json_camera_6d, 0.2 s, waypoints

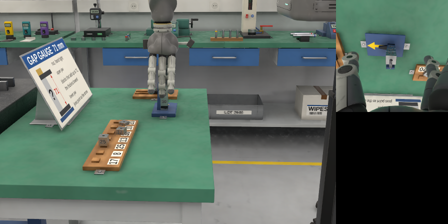R -14 -91 1465, 2 96 29, -6 30 -95, 152, tips 0 -92 177, 30 124 157, 0 90 179, -30 124 157. Base. Camera 1298, -1 -95 -30
{"arm": {"position": [-0.014, -0.091, 1.465], "rotation": [0.998, 0.000, -0.064, -0.061, 0.295, -0.954], "gripper": 0.152, "thumb": [0.000, -0.092, 0.177], "index": [0.030, 0.124, 0.157], "middle": [0.000, 0.090, 0.179], "ring": [-0.030, 0.124, 0.157]}, "base": [0.000, 0.000, 0.000]}

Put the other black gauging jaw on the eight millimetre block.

{"arm": {"position": [-0.014, -0.101, 1.462], "rotation": [0.998, 0.004, -0.070, -0.068, 0.295, -0.953], "gripper": 0.136, "thumb": [0.000, -0.080, 0.176], "index": [0.030, 0.125, 0.157], "middle": [0.000, 0.078, 0.178], "ring": [-0.030, 0.124, 0.157]}, "base": [0.001, 0.000, 0.000]}
